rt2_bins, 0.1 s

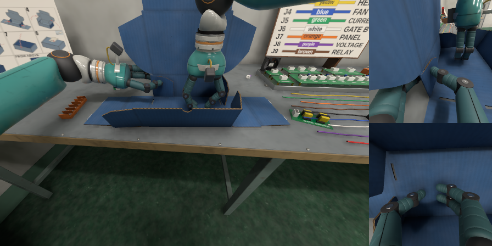R 501 -50 816, 0 1 -100, -1 100 1, 20, tips 0 -18 142, 12 18 144, -12 19 144. L 574 83 857, 25 -93 -27, -96 -20 -17, 2, tips 0 7 141, 12 -14 145, -12 -11 144. Base. Head 0 42. Camera 189 1 1023, 74 0 -67, 0 -100 0

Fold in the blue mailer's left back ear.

0 128 128 128 128 128 128 185 128 128 128 128 128 128 128 128 128 129 134 129 129 129 127 252 128 129 128 128 125 129 128 126 129 128 128 128 128 128
